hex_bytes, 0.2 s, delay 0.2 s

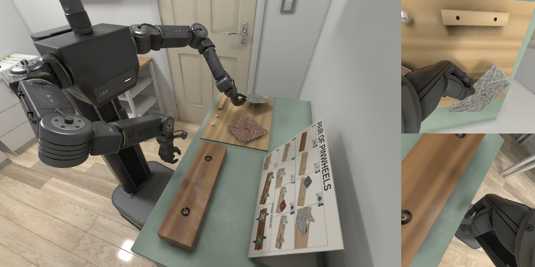R -136 601 520, 32 80 51, -42 60 -68, 8, tips 12 25 105, 13 54 105, 5 37 62, -8 34 56, -18 33 50. L 216 596 936, 88 26 40, 24 -97 9, 0, tips 13 -32 104, 19 -42 106, 6 -41 105, -8 -35 48, -18 -35 43. Base. Camera 1438, -4 67 74, 100 6 0

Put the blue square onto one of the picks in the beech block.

800800800800800800E6C8008008008008008008008008008008008008008008006E985C5DD7BB60B8ABFE3800800800800800800800800800800800800800800800800800800
